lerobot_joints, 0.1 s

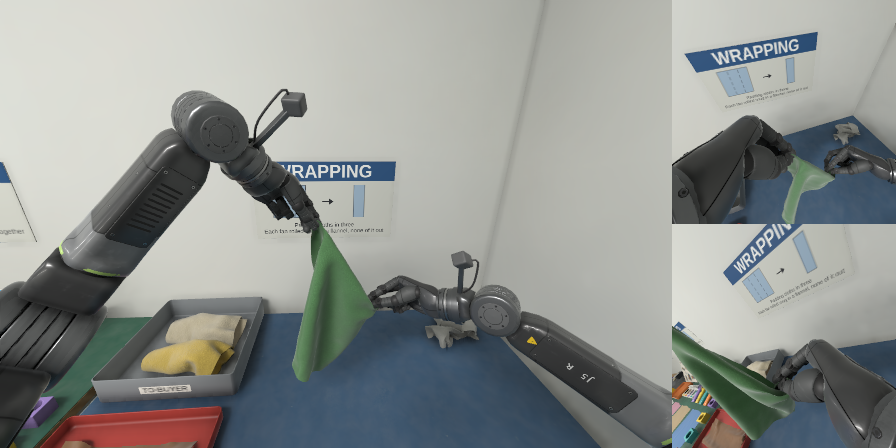R joints 61 54 -50 106 -92 36 -115, 531 -106 1112, -1 93 -37, 100 0 0, 0, tips 11 47 123, 24 50 126, 6 61 124, -10 43 56, -22 41 51. L joints 100 19 -46 85 69 -96 69, 526 17 1292, 1 -51 -86, -100 -1 0, 0, tips 18 -47 123, 25 -52 126, 5 -38 120, -10 -43 56, -22 -42 51. Torso joints 296. Base. Head -3 16. Camera 106 -7 1431, 95 -5 -31, -5 -100 0
{"right_j1.pos": 61.1, "right_j2.pos": 53.8, "right_j3.pos": -49.7, "right_j4.pos": 106.3, "right_j5.pos": -91.8, "right_j6.pos": 36.0, "right_j7.pos": -115.2, "right_grip.pos": 0, "right_thumb_x.pos": 11.1, "right_thumb_y.pos": 47.2, "right_thumb_z.pos": 123.4, "right_index_x.pos": 24.3, "right_index_y.pos": 50.0, "right_index_z.pos": 125.7, "right_middle_x.pos": 5.6, "right_middle_y.pos": 60.6, "right_middle_z.pos": 124.2, "right_ring_x.pos": -9.6, "right_ring_y.pos": 42.9, "right_ring_z.pos": 55.9, "right_little_x.pos": -21.6, "right_little_y.pos": 41.5, "right_little_z.pos": 51.3, "left_j1.pos": 100.1, "left_j2.pos": 19.3, "left_j3.pos": -46.4, "left_j4.pos": 84.5, "left_j5.pos": 69.0, "left_j6.pos": -95.7, "left_j7.pos": 68.8, "left_grip.pos": 0, "left_thumb_x.pos": 17.6, "left_thumb_y.pos": -47.4, "left_thumb_z.pos": 123.0, "left_index_x.pos": 25.4, "left_index_y.pos": -52.2, "left_index_z.pos": 126.2, "left_middle_x.pos": 5.0, "left_middle_y.pos": -37.8, "left_middle_z.pos": 119.9, "left_ring_x.pos": -10.1, "left_ring_y.pos": -43.4, "left_ring_z.pos": 55.7, "left_little_x.pos": -21.9, "left_little_y.pos": -41.8, "left_little_z.pos": 51.0, "t1.pos": 296.5, "forward.pos": 0.0, "left.pos": 0.0, "turn_left.pos": 0.0, "pan.pos": -3.0, "tilt.pos": 16.0}

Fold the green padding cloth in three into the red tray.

{"right_j1.pos": 59.7, "right_j2.pos": 53.2, "right_j3.pos": -49.7, "right_j4.pos": 106.1, "right_j5.pos": -91.3, "right_j6.pos": 34.4, "right_j7.pos": -116.0, "right_grip.pos": 0, "right_thumb_x.pos": 20.1, "right_thumb_y.pos": 82.9, "right_thumb_z.pos": 102.5, "right_index_x.pos": 16.8, "right_index_y.pos": 29.5, "right_index_z.pos": 115.4, "right_middle_x.pos": 5.4, "right_middle_y.pos": 44.7, "right_middle_z.pos": 116.3, "right_ring_x.pos": -9.7, "right_ring_y.pos": 43.1, "right_ring_z.pos": 55.7, "right_little_x.pos": -21.3, "right_little_y.pos": 41.5, "right_little_z.pos": 51.3, "left_j1.pos": 101.1, "left_j2.pos": 18.3, "left_j3.pos": -46.6, "left_j4.pos": 82.9, "left_j5.pos": 69.0, "left_j6.pos": -96.0, "left_j7.pos": 68.5, "left_grip.pos": 0, "left_thumb_x.pos": 20.8, "left_thumb_y.pos": -80.2, "left_thumb_z.pos": 103.0, "left_index_x.pos": 17.3, "left_index_y.pos": -30.3, "left_index_z.pos": 115.8, "left_middle_x.pos": 4.1, "left_middle_y.pos": -30.8, "left_middle_z.pos": 115.1, "left_ring_x.pos": -10.0, "left_ring_y.pos": -42.9, "left_ring_z.pos": 55.8, "left_little_x.pos": -21.4, "left_little_y.pos": -41.5, "left_little_z.pos": 51.0, "t1.pos": 296.5, "forward.pos": 0.0, "left.pos": 0.0, "turn_left.pos": 0.0, "pan.pos": -3.0, "tilt.pos": 16.0}
